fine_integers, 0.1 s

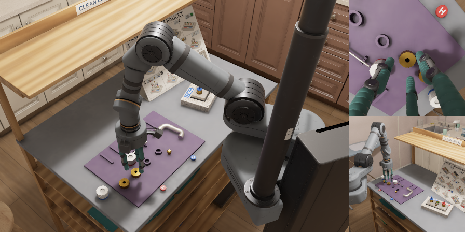R 321 417 62, 0 0 -100, -89 -46 0, 48. Base. Camera -472 540 1072, 68 -23 -70, -32 -95 0
32095,41658,6191,26775,-16362,-33,4771,0,0,0

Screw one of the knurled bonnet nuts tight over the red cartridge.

32095,41657,5591,26760,-16389,-37,4772,9,-1,0
